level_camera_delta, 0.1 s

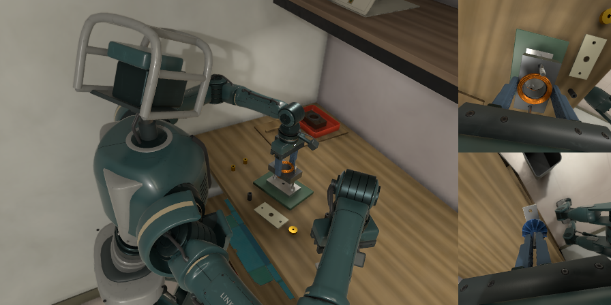R 218 660 471, 0 100 0, -99 0 -15, 7. L 191 831 971, 0 100 0, -75 0 -66, 59. Base. Camera 930, 0 62 78, 100 -1 0

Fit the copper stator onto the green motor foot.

R499499500500500500493 L500521500500500500490 B500500500
